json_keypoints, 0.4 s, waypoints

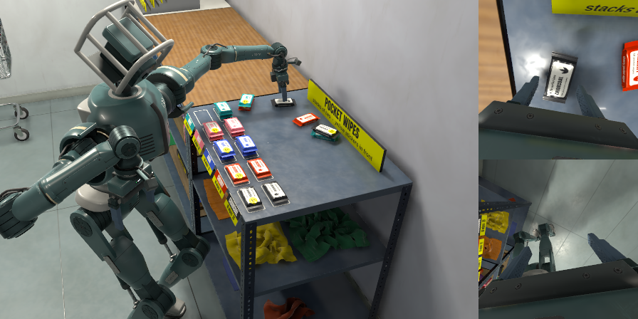R 278 -333 250, -1 0 -100, -9 -100 0, 110. L 277 772 49, 13 7 -99, 53 -85 1, 73. Base. Camera 892 -1054 1065, -33 74 -58, 91 42 1
{"right": {"points": [279.4, -332.9, 369.5, 284.6, -268.1, 249.5, 272.3, -397.5, 249.5]}, "left": {"points": [260.9, 763.2, 167.6, 301.3, 732.3, 49.4, 252.0, 810.9, 48.5]}, "base": [0.0, 0.0, 0.000]}

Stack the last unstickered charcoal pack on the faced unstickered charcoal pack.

{"right": {"points": [279.2, -332.7, 369.5, 284.5, -268.0, 249.4, 272.4, -397.5, 249.6]}, "left": {"points": [264.5, 761.4, 139.9, 303.6, 731.3, 21.1, 255.0, 810.3, 21.3]}, "base": [0.1, -0.1, 0.000]}
